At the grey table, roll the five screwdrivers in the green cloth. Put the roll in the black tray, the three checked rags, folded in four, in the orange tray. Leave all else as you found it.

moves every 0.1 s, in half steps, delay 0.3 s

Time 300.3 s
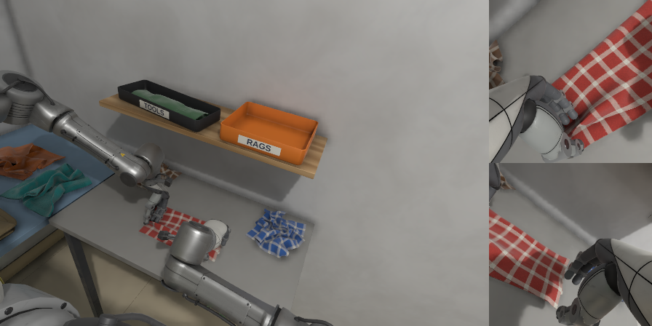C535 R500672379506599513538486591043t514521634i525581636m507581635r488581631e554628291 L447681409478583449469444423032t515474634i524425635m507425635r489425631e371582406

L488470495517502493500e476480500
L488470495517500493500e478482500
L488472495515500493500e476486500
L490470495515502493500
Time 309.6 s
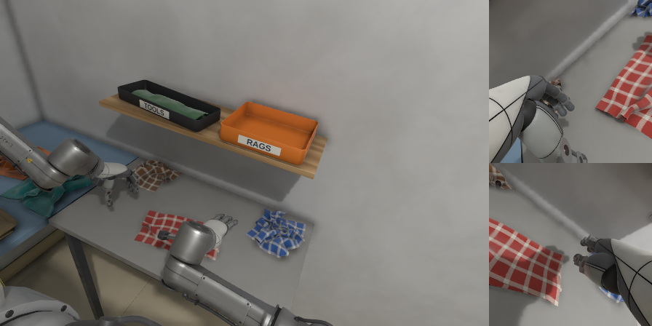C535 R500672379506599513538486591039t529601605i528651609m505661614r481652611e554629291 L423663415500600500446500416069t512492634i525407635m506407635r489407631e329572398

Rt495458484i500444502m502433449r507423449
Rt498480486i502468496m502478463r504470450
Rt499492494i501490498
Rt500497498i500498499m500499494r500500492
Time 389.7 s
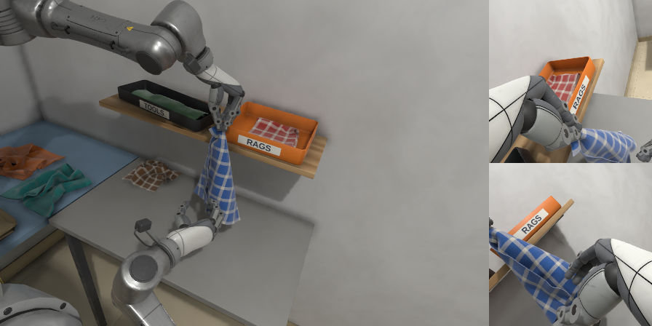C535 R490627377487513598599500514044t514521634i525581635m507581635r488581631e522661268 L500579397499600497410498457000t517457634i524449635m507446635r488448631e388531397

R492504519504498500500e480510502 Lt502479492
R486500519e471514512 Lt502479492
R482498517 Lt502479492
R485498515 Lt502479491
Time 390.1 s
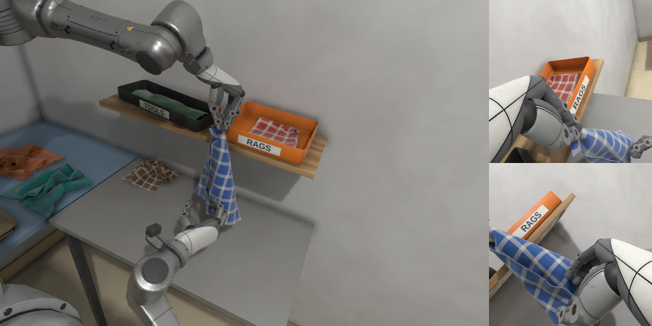C535 R491628381482508598598499518044t514521634i525581635m507581635r488581631e521662266 L500578397499600497410498457000t517457634i524449635m507446635r488448631e388531397

R487500515 Lt502479491
R487500513 Lt502479491
R489498509 Lt502479492
R489498509 Lt502479492
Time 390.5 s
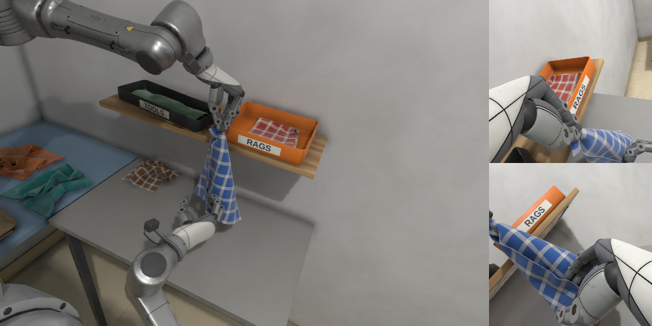C535 R488629385482507598598499518044t514521634i525581635m507581635r488581631e516664269 L500579397499600497410498457000t517457634i524449635m507446635r488448631e388531397

R491498509 Lt502479492
R491498507 Lt502479491
R494498505 Lt502479491
R496498504 Lt502479491
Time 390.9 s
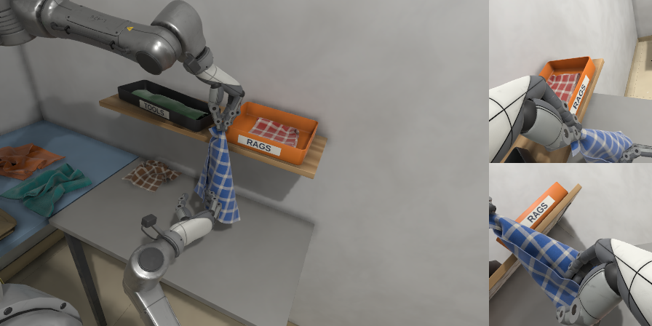C535 R486629387482507598598499518044t514521634i525581635m507581635r488581631e514665272 L500579397499600497410498457000t517457634i524449635m507446635r488448631e388531397

R498498502 Lt502479492
Lt502479492
Lt502479492
Lt502479491
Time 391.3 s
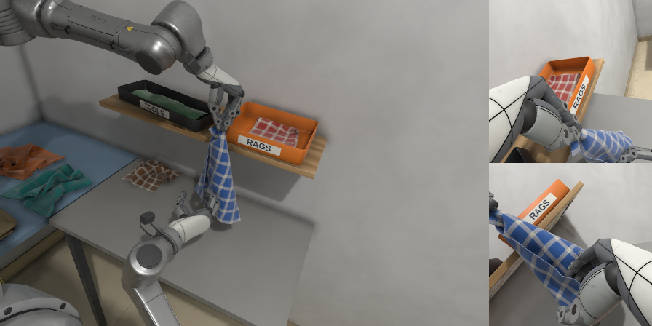C535 R486629388482507598598499518044t514521634i525581635m507581635r488581631e514665273 L500579397499600497410498457000t517457634i524449635m507446635r488448631e388531397

Lt502479491
Lt502479491
Lt502479492
Lt502479492
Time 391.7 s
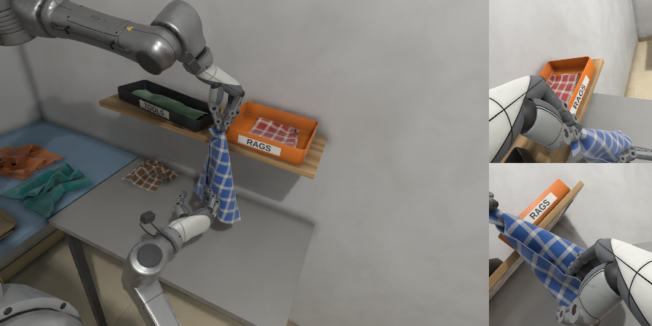C535 R486629389482507598598499518044t514521634i525581635m507581635r488581631e514665273 L500579397499600497410498457000t517457634i524449635m507446635r488448631e388531397

Lt502479492
Lt502479491
Lt502479491
Lt502479491
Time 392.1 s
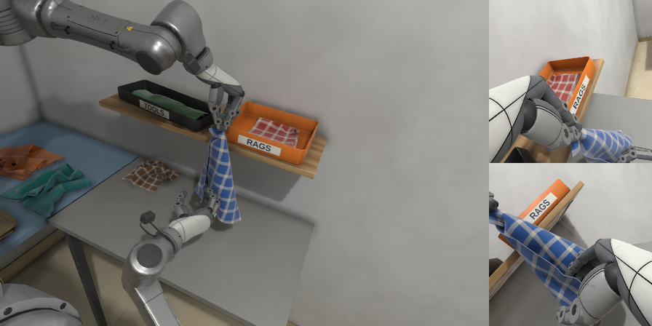C535 R486629388482507598598499518044t514521634i525581635m507581635r488581631e514665273 L500579397499600497410498457000t517457634i524449635m507446635r488448631e388531397

Lt502479492
Lt502479492
Rt500501500i500501500 Lt502479492
Rt501505500i500497500m500497500r500497500 Lt502479491
R500498500t501506500i500496500m500495500r500496500 Lt502479491
R502498500r500496500 Lt502479491
R504498500t501504500i500496500m500495500r500496500 Lt502479492
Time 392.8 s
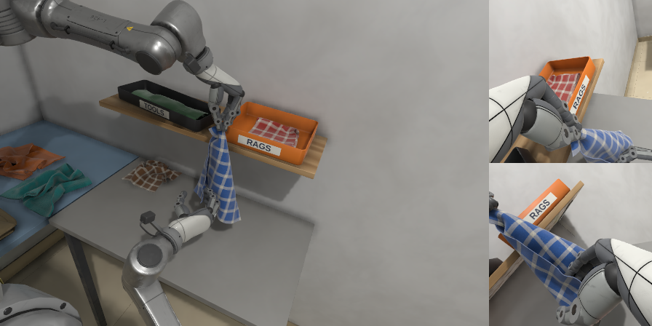C535 R486629388482507598598499518044t514521634i525581635m507581635r488581631e514665273 L500579397499600497410498457000t517457634i524449635m507446635r488448631e388531397

R504498500t501504500i500496500m500495500r500496500 Lt502479492
R504498500i500496500m500495500r500496500 Lt502479492
R504498500t501504500i500496500m500495500r500496500 Lt502479491
R504498500t501504500i500496500m500495500r500496500 Lt502479491
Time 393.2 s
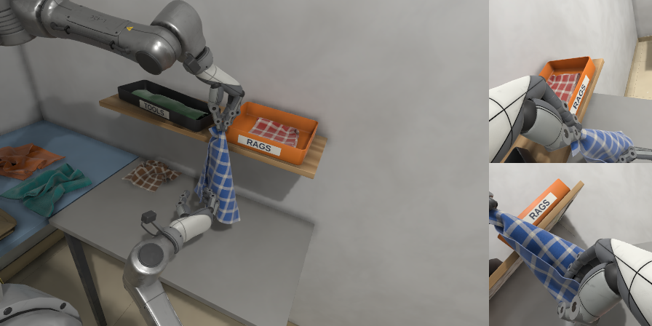C535 R486629389482507598598499518032t515528634i524576635m507575635r489576631e514665273 L500579397499600497410498457000t517457634i524449635m507446635r488448631e388531397

R504498500i500496500m500495500r500496500 Lt502479491
R504498500t501503500i500496500m500495500r500496500e498500498 Lt502479492
R504498500t501504500i500496500m500495500r500496500e489504493 Lt502479492
R504498500i500496500m500495500r500496500e483508490 Lt502479492
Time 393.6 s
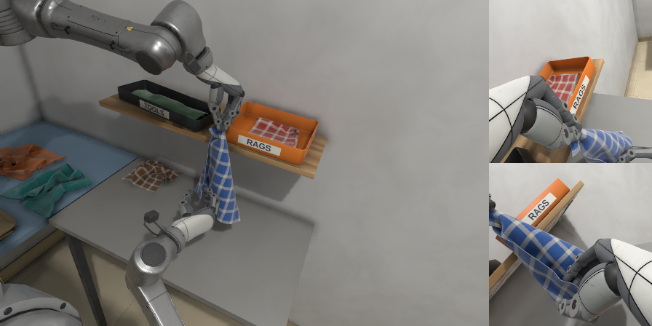C535 R488629389482507598598499518021t516532634i524571635m506568635r489571631e515664273 L500579397499600497410498457000t517457634i524449635m507446635r488448631e388531397

R506498501t501504500i500496500m500495500r500496500e488506495 Lt502479491
R504500500t501504500i500496500m500495500r500496500 Lt502479491
R506500501i500496500m500495500r500496500 Lt502479491
R506498501t501504500i500496500m500495500r500496500 Lt502479492
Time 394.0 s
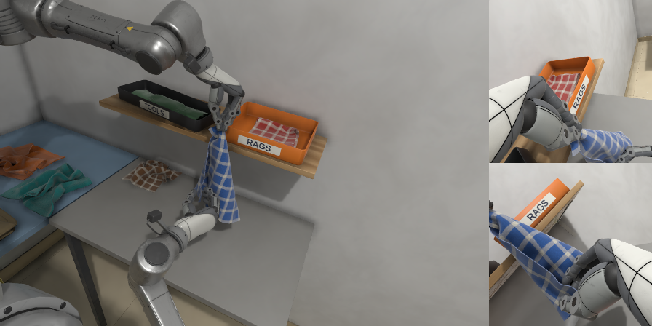C535 R489629390482507598598499518011t516536634i524566635m506562635r489566631e512665271 L500579397499600497410498457000t517457634i524449635m507446635r488448631e388531397

Ri500496500m500495500r500496500 Lt502479492
R500498498t501504500i500496500m500495500r500496500 Lt502479492
R500498498t501504500i500495500m500496500r500496500 Lt502479491
Rt501505500i500495500r500496500 Lt502479491
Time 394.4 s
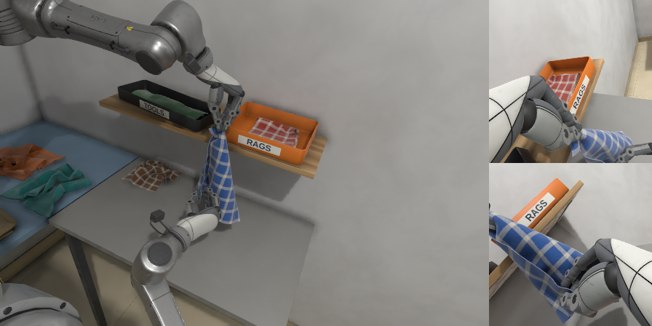C535 R490629390482507598598499518001t517541634i525561635m507556635r489561631e513665271 L500579397499600497410498457000t517457634i524449635m507446635r488448631e388531397

Rt501506500i500495500r500495500 Lt502479491
Rt500502499i500494499r500495500 Lt502479492
Rt501510497i499495498m499495497 Lt502479492
Rt502519493i498490496m499493496 Lt502479492
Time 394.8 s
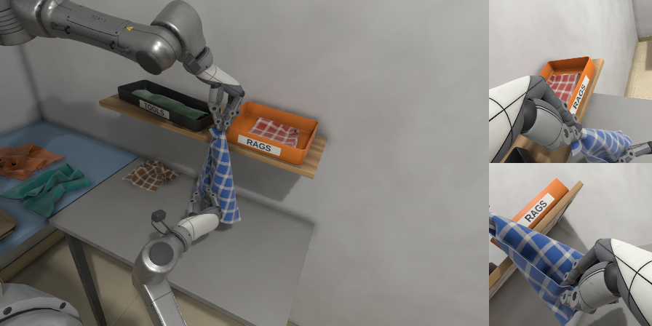C535 R491629390482507598598499518000t517541635i525557636m507554637r489556631e513665271 L500579397499600497410498457000t517457634i524449635m507446635r488448631e388531397

Rt503527490i497488495m499491495 Lt502479491
Rt503528490i497488495 Lt502479491
Rt503527489 Lt502479491
Rt503527490 Lt502479492
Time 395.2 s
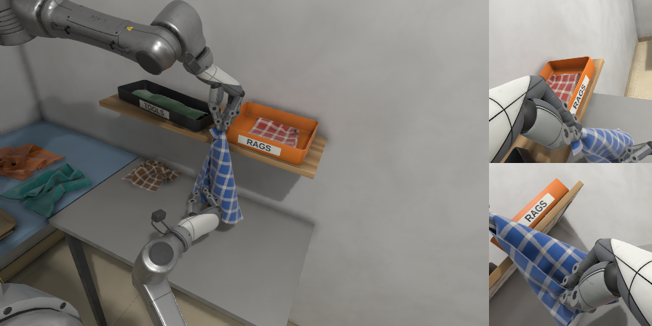C535 R491629390482507598598499518000t517541636i525553635m506553636r489551631e513665271 L500579397499600497410498457000t517457634i524449635m507446635r488448631e388531397

Rt503526489 Lt502479492
Rt503526489 Lt502479492
Rt503526489 Lt502479491
Rt503527490 Lt502479491
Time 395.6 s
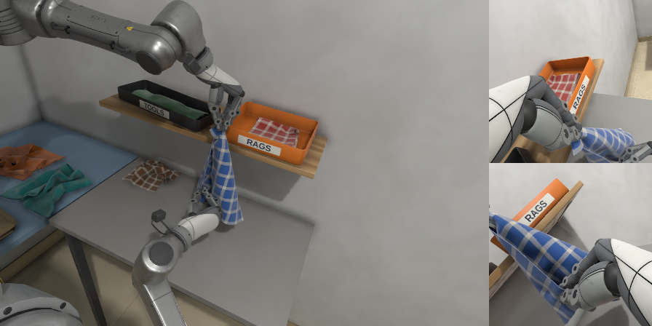C535 R491629390482507598598499518000t517542636i526553635m506552636r489551631e513665271 L500579397499600497410498457000t517457634i524449635m507446635r488448631e388531397

Rt503527490 Lt502479491
Rt503527490 Lt502479492
Rt503526489 Lt502479492
Rt503526489 Lt502479492
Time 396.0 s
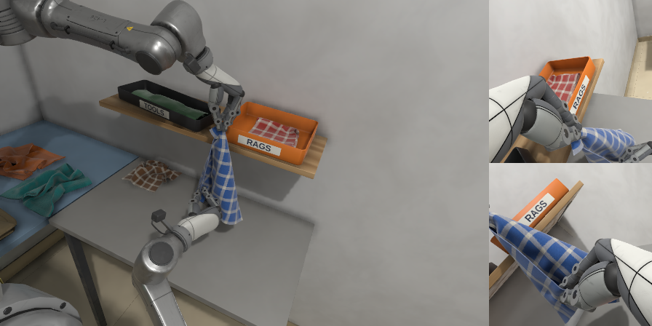C535 R491629390482507598598499518000t517542635i526553635m506552636r489551631e513665271 L500579397499600497410498457000t517457634i524449635m507446635r488448631e388531397

Rt503526489 Lt502479491
Rt503527489 Lt502479491
Rt503527490 Lt502479491
Rt503527490 Lt502479492
Rt503527489 L496498498500500502500t502479492
R502498498496496498500t503526489 L492498499498498502500t502479492
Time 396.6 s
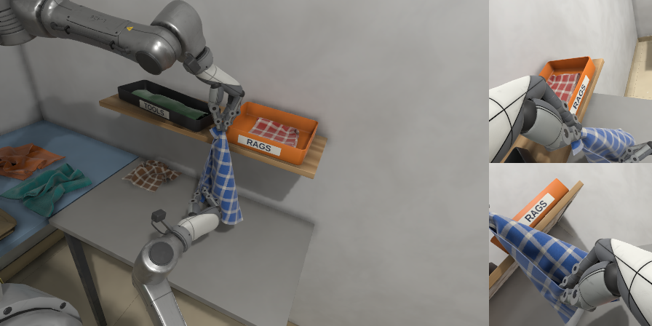C535 R491629390482507598598499518000t517542636i526553635m506553636r489551631e513665271 L500579397499600497410498457000t517457634i524449635m507446635r488448631e388531397

R504496498491492493500t503526489 L488498499498494502500t502479491
R508494497483488490500t503526489 L482498500498488502500t502479491
R510492495479486488500t503527489 L476496500498486504500t502479491
R512490495477484486500t503527490 L472496500498484504500t502479492
R512490497477484484500t503526490e565464516 L472498500498484504500t502479492
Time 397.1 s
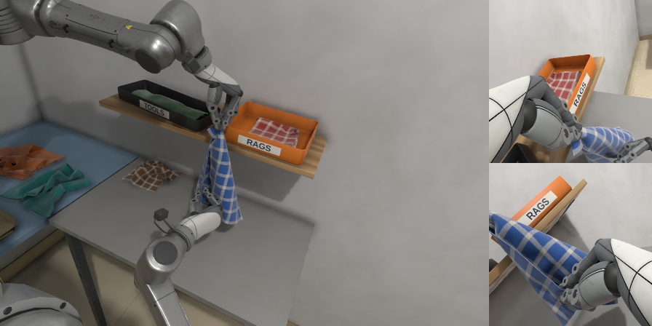C535 R492629390478514597597497523000t517542635i526553635m506552636r489551631e517663271 L498579398498600496412496453000t517457634i524449635m507446635r488448631e387530396

R512492497477484484500t503526490e565458518 L472498502496484504500t502479492
R510492497477484486500t503526489e563456518 L474500502495484506500t502479491
R510490497477484486500t503526489 L472500502495484506500t502479491
R510490497477482486500t503526489 L472500500497484506500t502479491
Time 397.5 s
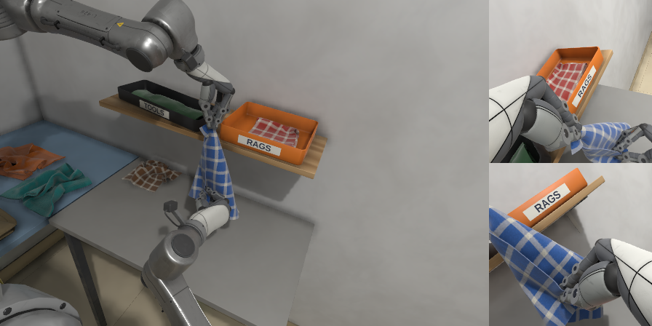C535 R494628389470532590594492534000t517543636i526553635m506553636r489551631e530656273 L492578398496600493418493444000t517457634i524449635m507446635r488448631e383528396

R508490497477482486500t503526490 L470500499498484504500t502479492
R508490497477484486500t503526490 L470504499498484504500t502479492e488490495
R506488497477484486500t503526490 L470506501496484504500t502479492
R506488497477484486500t503526490 L470506503496484504500t502479491
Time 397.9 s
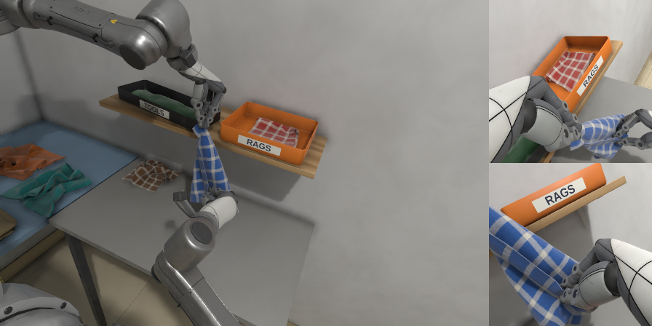C535 R496627389463549579588490547000t517543635i526553635m506552636r489551631e541647277 L487579398493599490425489435000t517457634i524449635m507446635r488448631e381526396

R506488495477484486500t503526490 L468508501495484506500t502479491
R506488495475484484500t503526490 L468510501497484506500t502479491
R505488494475484484500t503526489e542432528 L468512501498484504500t502479492
R502488496477484486500t503526489e538432527 L466514501498484504500t502479492
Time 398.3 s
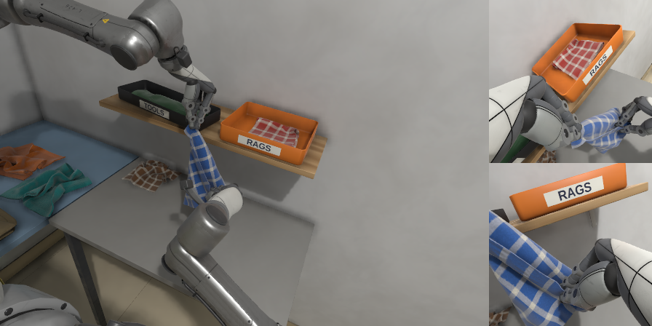C535 R498626388460564566581490558000t517543635i526553635m506553636r489551631e551636281 L481581399492599486433485427000t517457634i524449635m507446635r488448631e377525395

R503488494477482486500t503526490 L464518503496484504500t502479492
R501486494477482486500t503526490 L464518501495484506500t502479491
R501486494477484486500t503526490 L466520503495484506500t502479491
R498486496477484486500t503526490 L466522501497486506500t502479492
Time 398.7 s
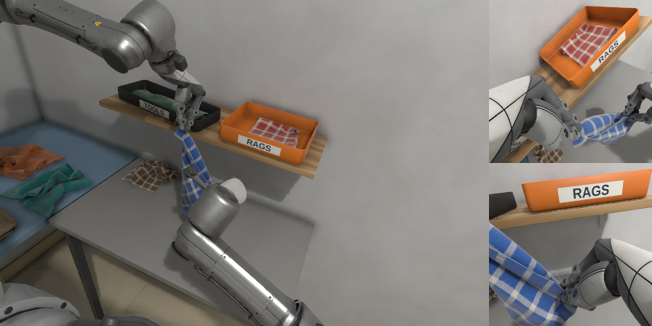C535 R499625386461579547571493570000t517543635i526553635m506552636r489551631e558623286 L474585400491598483444481419000t517457634i524449635m507446635r488448631e374525395

R498484496477484486500t503525490 L466524503498486504500t502479492
R498484496477482486500t503525490 L466524503498484504500t502479492
R496484496475482484500t503525490 L466524503498484502500t502479491
R496482496475484484500t503525490 L466524501498484500500t502479492
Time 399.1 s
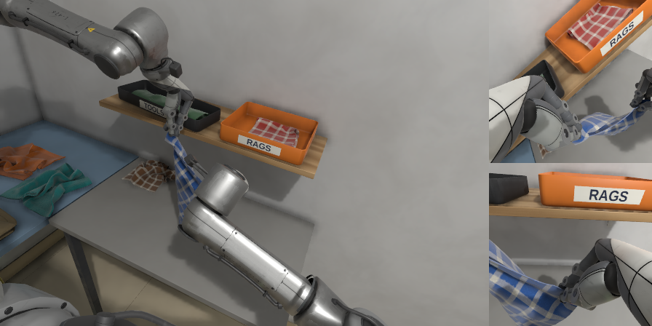C535 R500623385464588531563498577000t517543635i526553635m506553636r489551631e562612292 L468589400490597480452478415000t517457634i524449635m507446635r488448631e370526396

R494482495477484486500t503525490 L466524501500482496500t502479492
R494484495477484486500t503525490 L466526501503482490500t502479492
R494482495477484486500t503525490 L468526501505482484500t502479491e460516502
R492480497477484486500t503525490 L468526503508480483500t502479491
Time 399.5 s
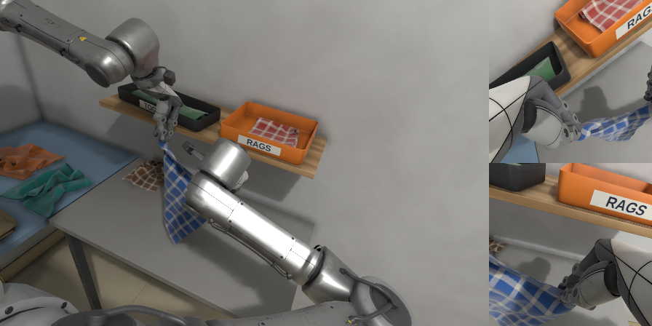C535 R500620383471595512554506584000t517543635i526553635m506553636r489551631e564601299 L461594401493597478463477410000t517457634i524449635m507446635r488448631e366527396

R492480499477482486500t503525490 L468524501508480481500t502479491
R492482499477484486500t503525490 L472524500508482481500t502479491
R492484499483486488500t503525490e489458533 L478520500507484485500t502479491
R494488499487490491500t503525490e492460525 L484514501505488488500t502479492
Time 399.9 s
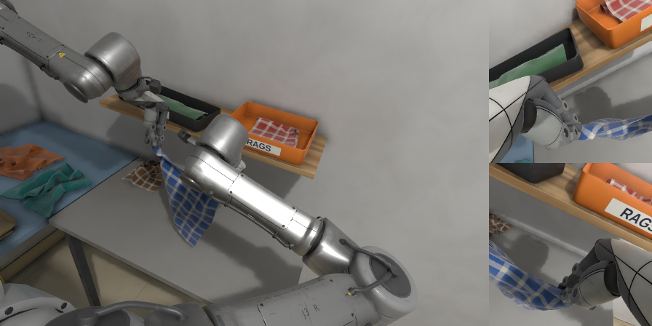C535 R499617382480598493544515588000t517544635i526553635m506553636r489551631e562592307 L456600402507598482474485405000t517456634i524448635m507446635r488448631e357531397

R498492498t503525490e497474512 L492506497t502479492
Rt503525490 Lt502479491
Rt503525490 Lt502479491
Rt503525490 Lt502479491
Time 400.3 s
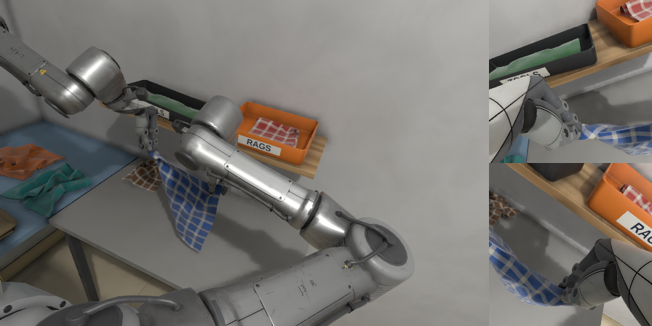C535 R498615382488598482539522589000t517544635i526553635m506553636r489551631e561585313 L453603402517598487481490402000t517456634i524448635m507446635r488448631e352535398

Rt503525490 Lt502479491
Rt503525490 Lt502479491
Rt503525490 Lt502479491
Rt503525490 Lt502479492
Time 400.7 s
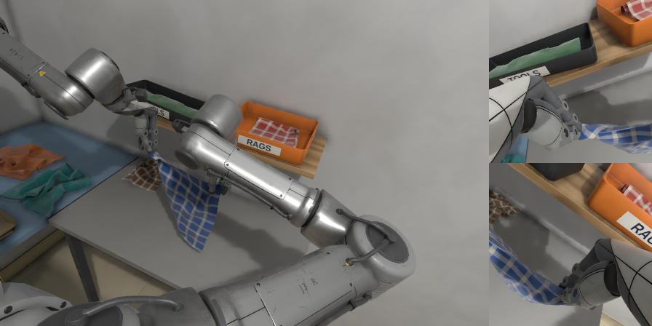C535 R498615382488598482539521589000t517544635i526553635m506553636r489551631e561584312 L453603402517598487481490402000t517456634i524448635m507446635r488448631e352535398

Rt503525490 Lt502479492
Rt503525490 Lt502479491
Rt503525490 Lt502479491
Rt503525490 Lt502479491
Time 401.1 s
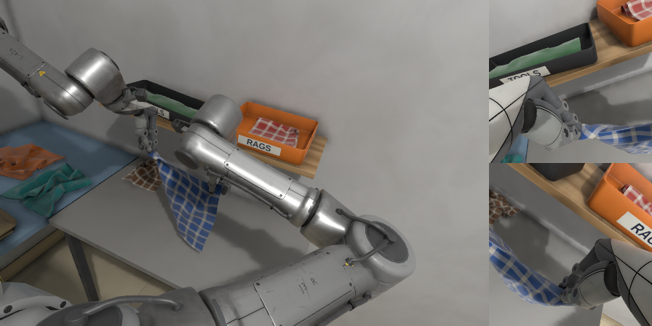C535 R498615382488598482539521589000t517544635i526553635m506553636r489551631e561584312 L453603402517598487480490402000t517456634i524448635m507446635r488448631e352535398

Rt503525490 Lt502479491e500512504
Rt503525490 Lt502479491e497528510
Rt503525490 Lt502479491e497540514
R498496500498498500500t503525490 L496502500502498498500t502479492e499542514
R496494500496498498500t503525490e497482508 L492506499503494494500t502479492e491542511
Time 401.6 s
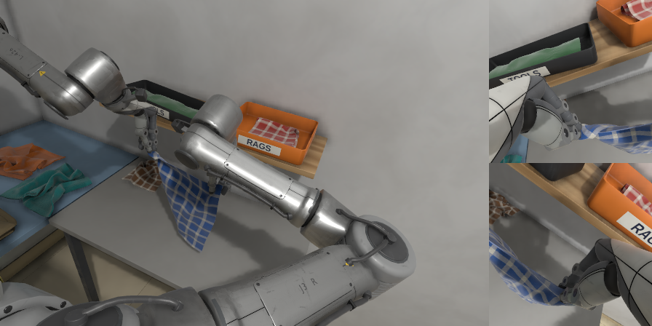C535 R498615382487598482539521589000t517544635i526553635m506553636r489551631e561585312 L453603402517598487480490402000t517456634i524448635m507446635r488448631e351537398

R494488497494500495500t503525490e497468512 L488512499505490490500t502479491e485538509
R492482497494500495500t503525490e495462516 L482518500507484485500t502479491e479540506
R492478499496502496500t503525490e493462515 L482520500508482481500t502479491
R492478499498506496500t503525490e490464517 L482522502508480481500t502479491
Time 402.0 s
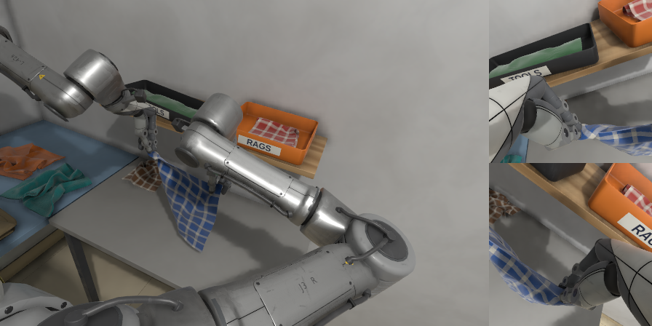C535 R498614382488597480539523589000t517544635i526553635m506553636r489551631e561581314 L453604403520597488483492402000t517456634i524448635m507446635r488448631e349545401

R492478501498508496500t503525490e493464513 L484522501508480481500t502479491e492524501
R492478501500508498500t503525490e491466513 L486522499508482481500t502479491e484548505
R492476501500508498500t503525490e491466511 L490518499510484481500t502479491e487578509
R492478501500508498500t503525490e491472511 L492520499510484483500t502479492e497638512
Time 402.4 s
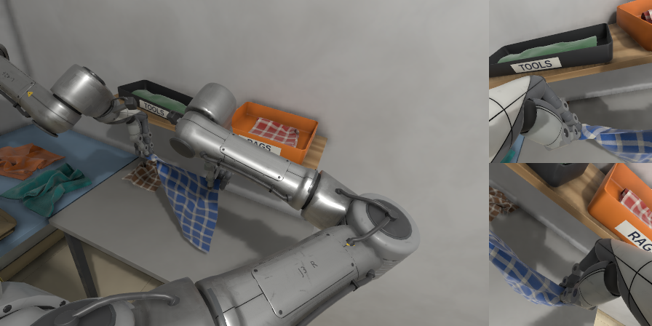C535 R496611382491597478542524588000t517544635i526553635m506553636r489551631e559573317 L450608404533594497495499400000t517456634i524448635m507446635r488448631e345552401

R492478503500508498500t503525490e491472511 L496516500507486485500t502479492e508704505
R490480503500508498500t503525490e489472511 L492518501505484484500t502479492e517730485
R488478505500508498500t503525490e487468513 L488520503508480483500t502479491e519690472
R488476505500508498500t503525490e485466515 L488520499510478481500t502479491e515624471
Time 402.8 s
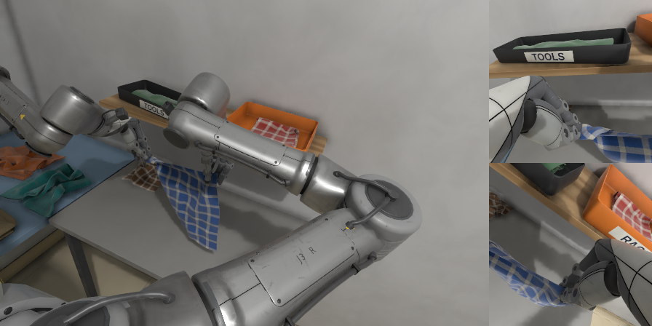C535 R495606383491597479547523585000t517544635i526553635m506552636r489551631e558567319 L449612404545589507507505400000t517456634i524448635m507446635r488448631e344577403

R488474505500508498500t503525490e485466515 L492520495510478481500t502479491
R488474505500508498500t503525490e483464515 L496520496510480481500t502479491
R485474509500508498500t503525490e481464514 L498518498510480481500t502479491e510558479
R485476509500508498500t503525490e481460514 L498518498510480481500t502479491e512562477
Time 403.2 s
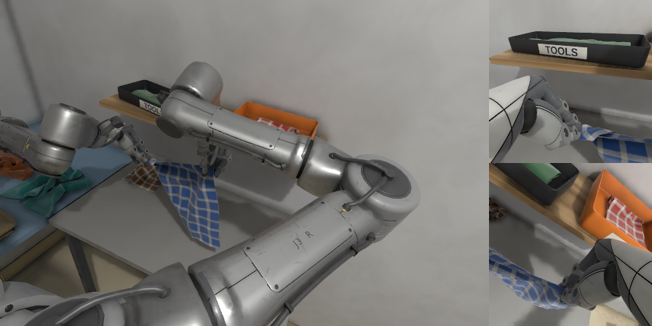C535 R492602384491597479553522582000t517544635i526553635m506552636r489551631e555559322 L447615405555582518521507402000t517456634i524448635m507446635r488448631e347606398

R485474511500510498500t503525490e479452512 L498518498510480481500t502479491
R483474511500510498500t503525490e477458514 L500518496510480481500t502479491
R481474510500508498500t503525490e475460514 L500516496508480481500t502479492e518552475
R483476511500508498500t503525490e473458512 L503518494508480483500t502479492e523568466
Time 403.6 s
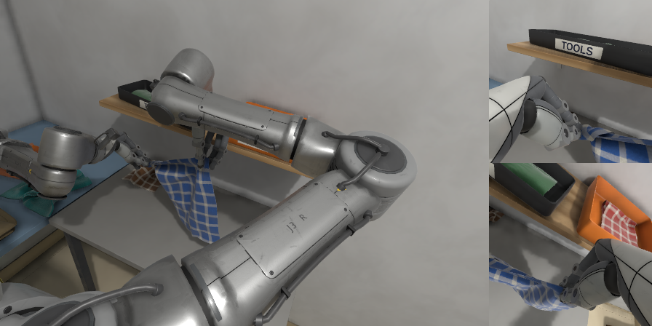C535 R490598387492597479558522579000t517544635i526553635m506552636r489551631e551551324 L447619405562572531535509407000t517456634i524448635m507446635r488448631e349617394

R483474513500510498500t503525490e473460514 L502516496510480483500t502479491e526572458
R481474512500510498500t503525490e472472518 L505516494510480481500t502479491e526572452
R479474512500508498500t503525490e473472516 L505516494510480481500t502479491e526570450
R481474514502508498500t503525490e469462511 L505516494510480481500t502479491e527568448
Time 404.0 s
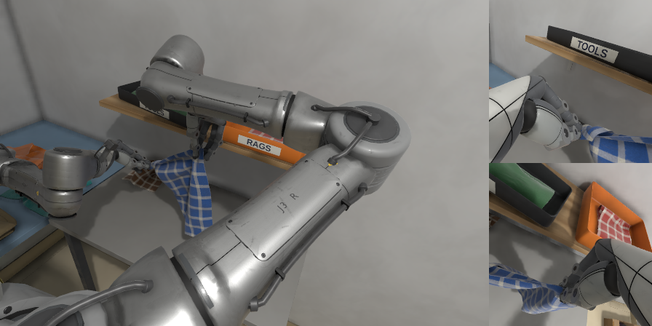C535 R485593390492598479564521574000t517544635i526553635m506552636r489551631e545542327 L447622406566560545551508414000t517456634i524448635m507446635r488448631e353629388

R481474514502508498500t503525490e469462511 L505516494510480481500t502479491e527566444
R481474512500508498500t503525490 L505516494508480481500t502479491e527560442
R481474512500510498500t503525490 L506516495508480483500t502479492e529558440
R483478513t503525490 L506516495507484485500t502479492e525546448
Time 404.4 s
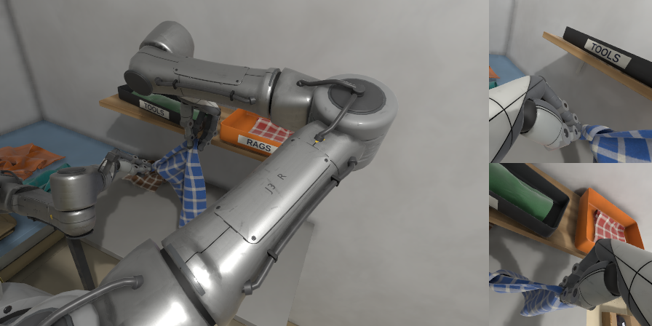C535 R482589393492598480568520571000t517544635i526554635m506552636r489551631e539534330 L448624405567548556562505422000t517456634i524448635m507446635r488448631e359643377

R487482509502506500500t503525490e477480508 L504512496507486489500t502479492e518534459
R492486505t503525490e484480503 L502508496505492492500t502479491e510520475
Rt503525490 Lt502479491
R500492498500500500500t503525490 Lt502479491
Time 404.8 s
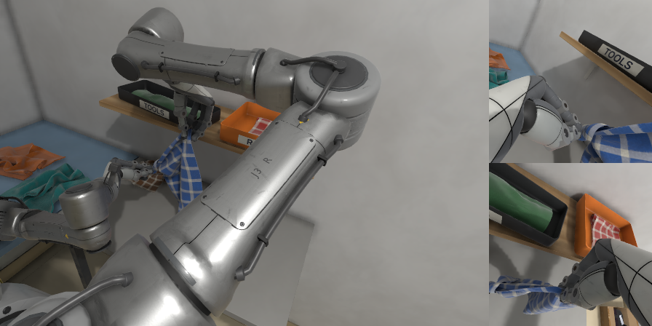C535 R478585396492598480572519567000t517544635i527554636m506552636r489551631e534531333 L449626405565537567572501430000t517456634i524448635m507446635r488448631e364653366

Rt503525490 Lt502479491
Rt503525490 Lt502479491
Rt503525490 Lt502479491
Rt503525490 Lt502479492
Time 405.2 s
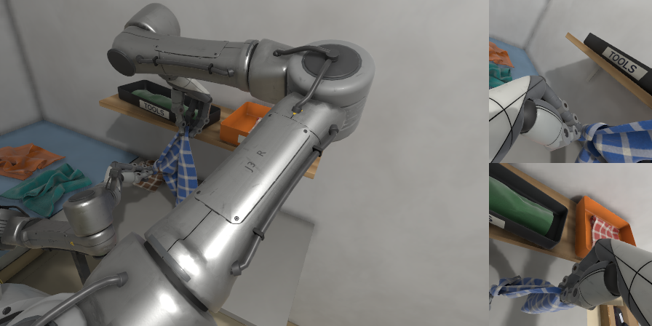C535 R477584396492598480573519566000t517544635i527554636m506552636r489551631e533529333 L449626405564534569573500432000t517456634i524448635m507446635r488448631e364654365

Rt503525490 Lt502479492
Rt503525490 Lt502479491
Rt503525490 Lt502481492i498511495m499506497r500499500
Rt503525490 L500504500t500493496i501497500m499496499r500491501e499506490
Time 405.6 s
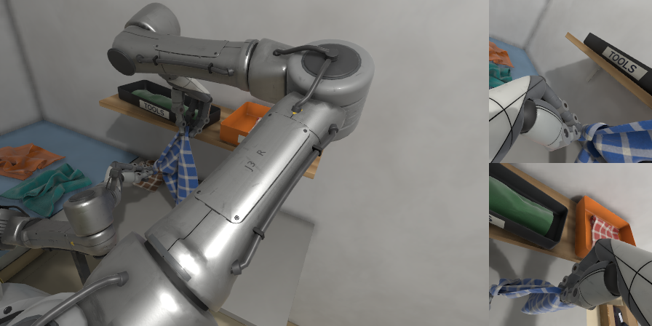C535 R477584396492598480573519566000t517544635i527554636m506552636r489551631e533529333 L449626405564534569573500432000t517456634i524448635m507446635r488448631e364654365

Rt503525490 L500506498500502500500t497512500i501483502m500486500r500477502e496512482
Rt503525490 L501506494502504498500t496523501i499473501m500473501r500475500e492516477
Rt503525490 L501504492504506498500t496523501m500479500r500484499e490516477
Rt503525490 L497504490504506498500i499486499r500491498e488514475
